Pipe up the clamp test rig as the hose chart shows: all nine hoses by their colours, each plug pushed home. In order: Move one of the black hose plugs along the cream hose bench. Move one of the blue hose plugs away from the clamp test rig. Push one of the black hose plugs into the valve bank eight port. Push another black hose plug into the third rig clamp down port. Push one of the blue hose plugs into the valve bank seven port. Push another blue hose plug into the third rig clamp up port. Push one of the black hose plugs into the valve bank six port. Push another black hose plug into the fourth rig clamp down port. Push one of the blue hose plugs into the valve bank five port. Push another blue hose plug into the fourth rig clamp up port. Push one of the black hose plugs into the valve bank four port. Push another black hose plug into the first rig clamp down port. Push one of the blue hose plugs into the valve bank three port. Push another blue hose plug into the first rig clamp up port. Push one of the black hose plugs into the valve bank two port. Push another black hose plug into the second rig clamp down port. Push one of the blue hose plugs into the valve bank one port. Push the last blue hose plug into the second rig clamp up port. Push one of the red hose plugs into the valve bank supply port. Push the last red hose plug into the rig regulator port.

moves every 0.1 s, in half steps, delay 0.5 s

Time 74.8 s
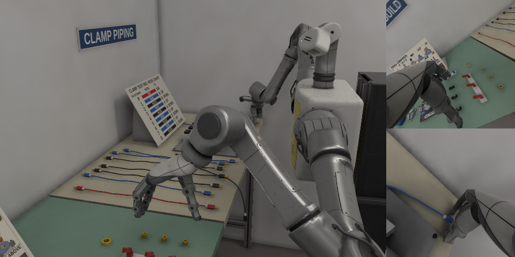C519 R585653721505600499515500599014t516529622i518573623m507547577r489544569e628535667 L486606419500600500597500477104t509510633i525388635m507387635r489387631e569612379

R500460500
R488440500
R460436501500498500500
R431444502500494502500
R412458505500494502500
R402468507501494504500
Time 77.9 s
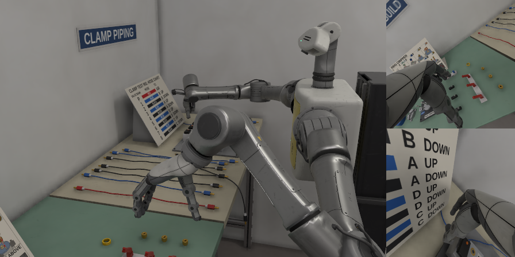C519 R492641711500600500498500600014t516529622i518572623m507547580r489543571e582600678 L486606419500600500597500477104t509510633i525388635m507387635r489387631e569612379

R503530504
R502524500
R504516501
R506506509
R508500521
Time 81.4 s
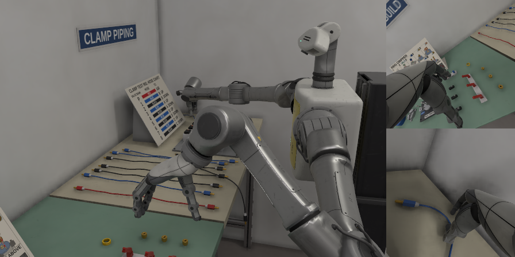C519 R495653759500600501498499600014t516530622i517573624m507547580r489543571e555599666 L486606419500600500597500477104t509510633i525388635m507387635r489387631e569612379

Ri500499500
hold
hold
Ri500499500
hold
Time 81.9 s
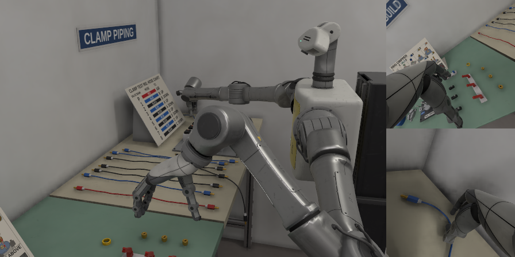C519 R495653759500600501498499600014t516530622i517573624m507547580r489543571e555599666 L486606419500600500597500477104t509510633i525388635m507387635r489387631e569612379

hold
Ri500499500
hold
hold
hold
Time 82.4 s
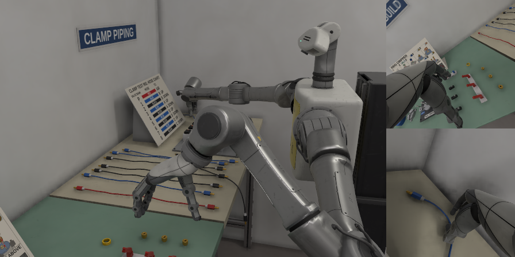C519 R495653759500600501498499600013t516530622i518572624m507547580r489543571e555599666 L486606419500600500597500477104t509510633i525388635m507387635r489387631e569612379

hold
hold
hold
hold
hold
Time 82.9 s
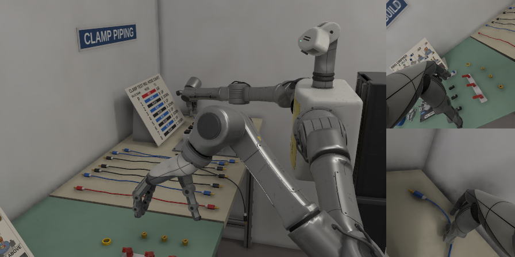C519 R495653759500600501498499600013t516530622i518572624m507547580r489543571e555599666 L486606419500600500597500477104t509510633i525388635m507387635r489387631e569612379

hold
hold
hold
hold
R503484493e489508494
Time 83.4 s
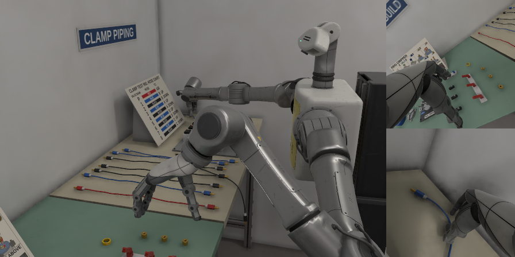C519 R495653759500600501498499600013t516530622i518571624m507547580r489543571e555599666 L486606419500600500597500477104t509510633i525388635m507387635r489387631e569612379

R505468491i500499500e500510500
R509462492e514506510
R516462489
R536462475498502500500e575530534
R557458466498502500500
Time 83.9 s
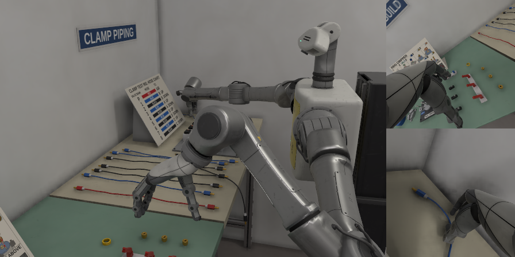C519 R495652759500600501498499600013t516530622i518571624m507547580r489543571e555600665 L486606419500600500597500477104t509510633i525388635m507387635r489387631e569612379

R576462458498504500500
R589468450
R598474444498504498500
R602478444
R602484446496502499500
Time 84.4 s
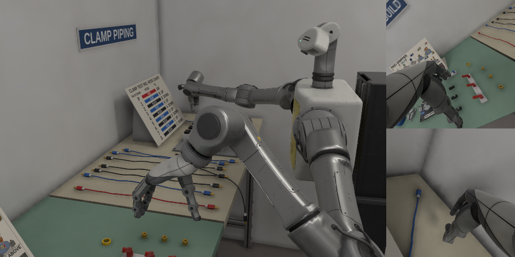C519 R502642754499600501499499600013t516530622i518571624m507547580r489543571e571606673 L486606419500600500597500477104t509510633i525388635m507387635r489387631e569612379

R603492448
R605502449e609506497
R606510453e612502491
R606516457e611498485
R606520457495498497500
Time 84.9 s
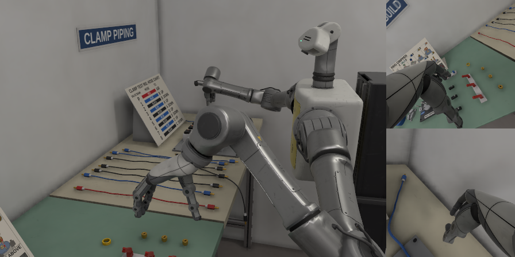C519 R526636741499600502502498600013t516530622i518571624m507547580r489543571e605612678 L486606419500600500597500477104t509510633i525388635m507387635r489387631e569612379

R601522460
R591520466498498498500
R576518471498498498500
R559514478498498498500
R538508485
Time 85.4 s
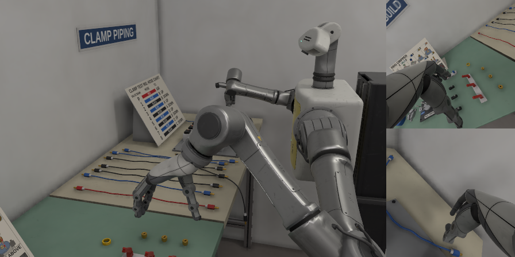C519 R553638728499600501501499600013t516530622i518571624m507547580r489543571e635614675 L486606419500600500597500477104t509510633i525388635m507387635r489387631e569612379

R519504493
R508502497
hold
hold
hold
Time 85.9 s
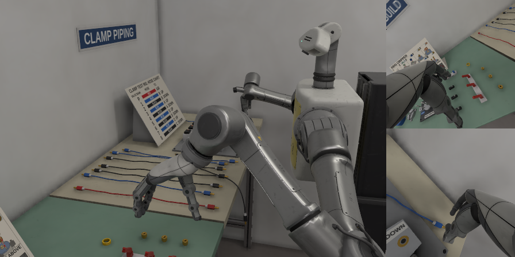C519 R571642722499600501499499600013t516530622i518571624m507547580r489543571e651620666 L486606419500600500597500477104t509510633i525388635m507387635r489387631e569612379

R496508499500494500500
R487520498500488500500
R482528499500484500500e502498500
R482530499500484500500e502502498
R487530498500488500500e501508496
R493528497500494502500
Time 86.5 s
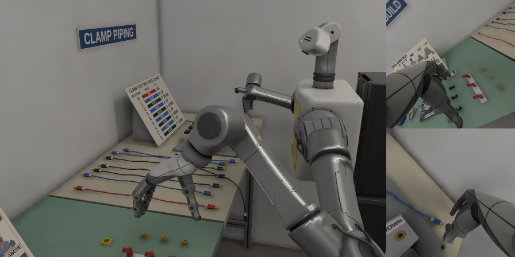C519 R572643721500600500499500600013t516530622i518571624m507547580r489543571e652621666 L486606419500600500597500477104t509510633i525388635m507387635r489387631e569612379

R498522498
R500516498
R502510500
hold
hold
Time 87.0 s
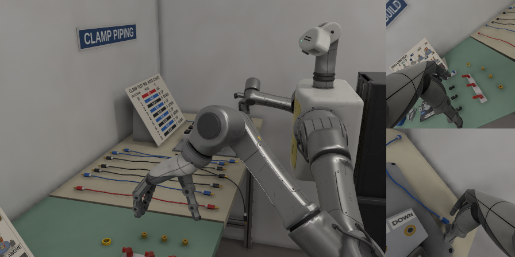C519 R567651721501600500487500599013t516530622i518571624m507547580r489543571e652622665 L486606419500600500597500477104t509510633i525388635m507387635r489387631e569612379

hold
Rt500501501i500498500
Rt501504501i501495500
hold
Rt501504500i501495500
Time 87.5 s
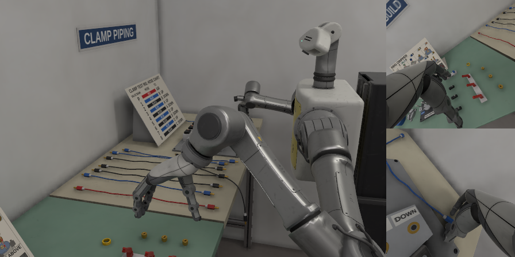C519 R567653721500600500486500599012t517531622i518571624m507547580r489543571e652623665 L486606419500600500597500477104t509510633i525388635m507387635r489387631e569612379

Rt501504500i500495500
Rt501504500i500495500
Rt500504501i500495500
Rt500501500i501498499
Rt500504498i501495497m500500498r500501498
Rt500504498m500500496r500500497
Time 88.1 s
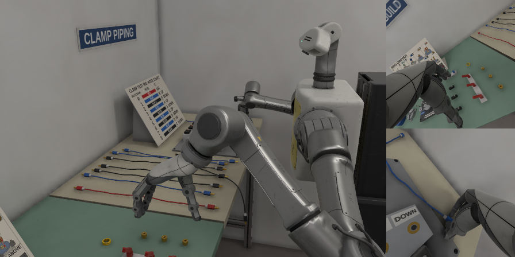C519 R567653721500600500486500599004t517536622i519565624m507547580r489543571e652623665 L486606419500600500597500477104t509510633i525388635m507387635r489387631e569612379

Rt500505499i500494498r500500497
Rt500505499m500500497r500500497
Rt500505499m500500497r500500497
Ri501495498m500500497r500501497
hold
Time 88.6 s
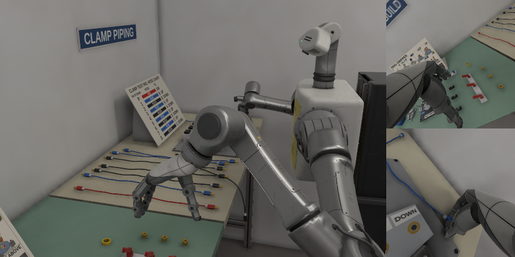C519 R567653721500600500486500599001t518538622i519562623m507547578r489544569e652623665 L486606419500600500597500477104t509510633i525388635m507387635r489387631e569612379

R504500497
R504488499
R508474499
R517460495500506500500
R527456491500516500500t501507498i501495498m500501499r500501499
R538466487500526500500t501508497i501494497m500501497r500501498
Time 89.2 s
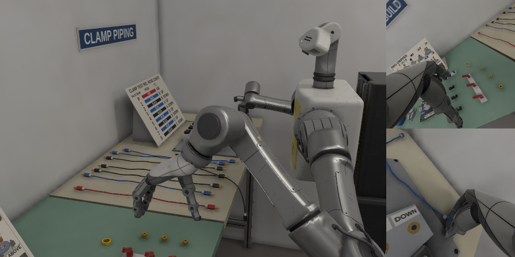C519 R567653721500600500486500599000t518538622i519562624m507547573r489544565e652623665 L486606419500600500597500477104t509510633i525388635m507387635r489387631e569612379

R548482484500534500500t501508497i501493497r500501497
R557494480500538502500t501508497i501492497m500500497e520512484
R565502477501538506500t500508497m500501498r500501498e539498479
R577510474503532516500t500508497m500501498e565504456
R586516471504524526500e580534425
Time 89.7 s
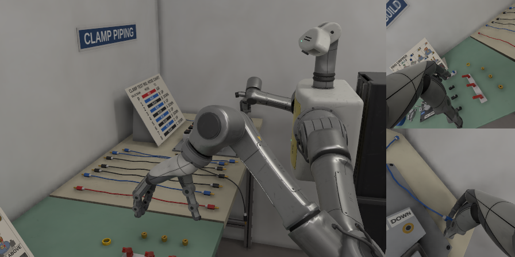C519 R571645720500600500494500600000t518539622i519561624m507548572r489545564e653622665 L486606419500600500597500477104t509510633i525388635m507387635r489387631e569612379

R586522471507514531500t501509497e584554400
R577528474508506535500
R566536480510502537500
R552546485512500536500
R530558489512500534500
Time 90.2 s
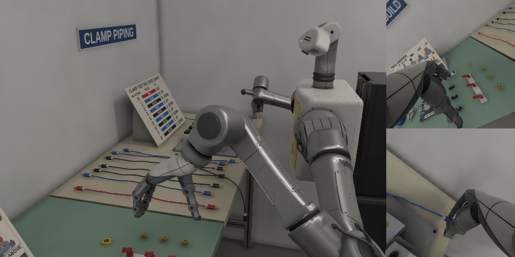C519 R587646714491600503524499597000t518538622i519561624m507549568r489547561e667626654 L486606419500600500597500477104t509510633i525388635m507387635r489387631e569612379

R511566494509500531500
R500562498506500525500
R496550501505500519500
R496530501504500511500
hold
